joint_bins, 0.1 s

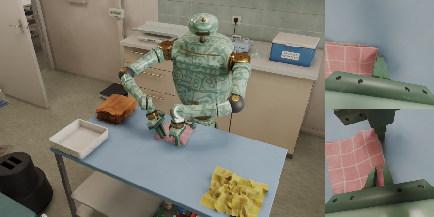R joints 79 33 -92 95 -108 60 -49, 484 -43 18, 1 51 -86, 100 0 1, 17. L joints 80 18 -88 83 -138 100 125, 508 59 14, 0 -1 -100, 100 1 0, 0. Torso joints 300. Base. Camera 1613 611 1001, -74 -43 -52, -49 87 -2

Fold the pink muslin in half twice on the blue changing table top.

128 129 128 128 128 128 128 40 128 128 128 128 128 128 128 0 128 128 128 128
